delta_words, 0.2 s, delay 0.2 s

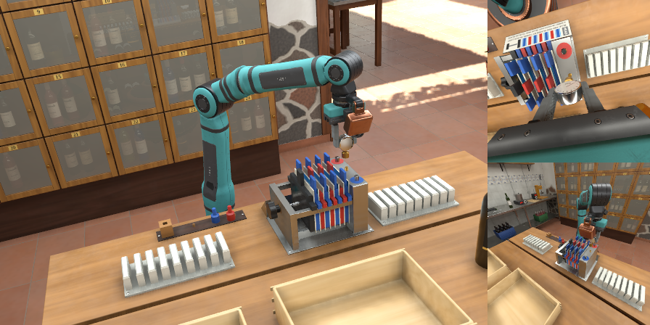R 226 657 1326, -1 100 0, 96 1 27, 46. Base. Camera 1829, -5 46 88, 99 12 0

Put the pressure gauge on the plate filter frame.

R right 4 down 28 tipaway 0 close 10 B500500500
